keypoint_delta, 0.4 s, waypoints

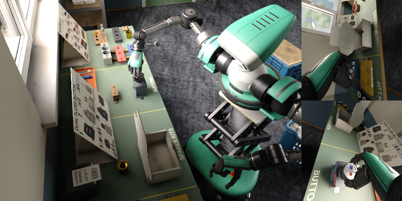R -65 921 1141, 0 100 1, -22 1 -98, 51, tips 15 13 124, 24 79 125, 6 78 125, -10 40 64, -21 39 57. L 259 869 466, -44 81 -40, 79 13 -60, 34, tips 15 -13 125, 15 -81 126, 6 -43 74, -10 -40 66, -21 -39 60. Base. Camera 1047, 0 70 71, 100 0 0

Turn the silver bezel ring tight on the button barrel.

R501497501528502461466500537t502519497i499490499m500490498r500500496l500501496 L500501500t500500500i500500500m500500500r500499498l500500500 B500500500
